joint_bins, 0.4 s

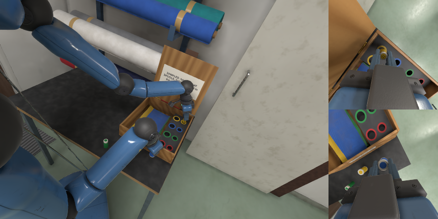R joints -25 -2 124 -1 -100 1, 442 -49 148, 35 15 -93, 40 -92 0, 29. L joints -5 41 53 4 -77 -13, 729 147 105, 29 -9 -95, -30 -96 0, 21. Torso joints 715. Base. Camera 217 -378 753, 41 62 -67, 91 -35 22

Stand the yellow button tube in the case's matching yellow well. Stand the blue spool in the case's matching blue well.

128 128 128 128 128 128 68 128 129 125 128 130 128 47 128 128 128 128
